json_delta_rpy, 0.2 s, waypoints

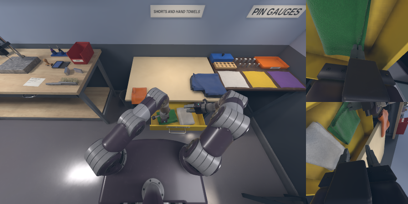R 451 -289 836, 29 76 -58, 19 55 81, 51. L 390 -90 714, 2 -1 -100, -100 -10 -2, 3. Base. Head 0 56. Camera 14 -3 1592, 56 0 -83, 0 -100 0

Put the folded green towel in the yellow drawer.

{"left": {"position": {"x": -1.8, "y": -1.1, "z": -0.7}, "rotation": {"roll": -0.1, "pitch": 0.7, "yaw": 0.5}, "grip": 0.02}}
